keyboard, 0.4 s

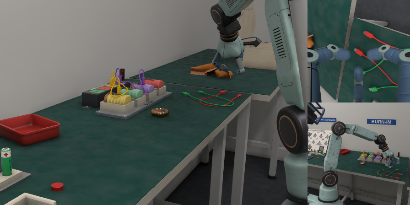R 295 278 1528, 26 84 48, -58 53 -61, 33, tips 0 -25 133, 21 12 133, -21 12 133. Base. Camera 381, 1 26 97, 100 -3 0

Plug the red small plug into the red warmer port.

> d29 f51 w5 k4 q10 l6
